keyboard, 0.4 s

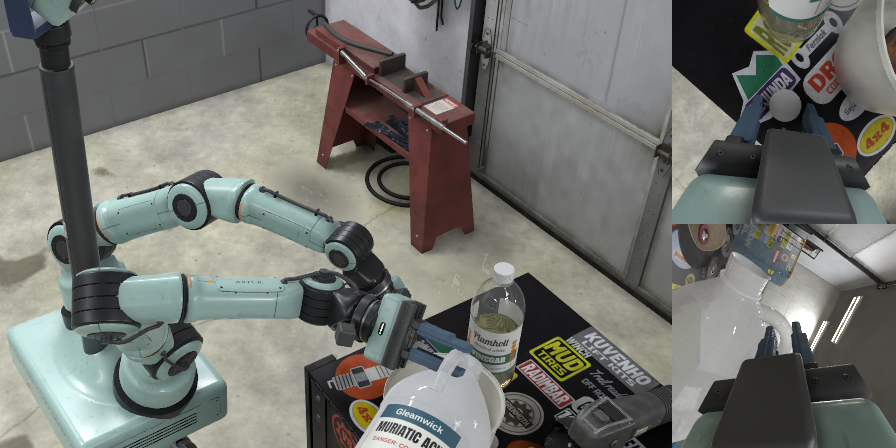R 162 855 793, 84 -1 -54, 33 -79 53, 23. L 127 1094 1040, 48 85 -22, -41 0 -91, 59. Camera 2138, 0 62 79, 100 0 0

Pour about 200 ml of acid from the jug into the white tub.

R> d3 f2 s3 k1 e1 j1 x23 L> f1
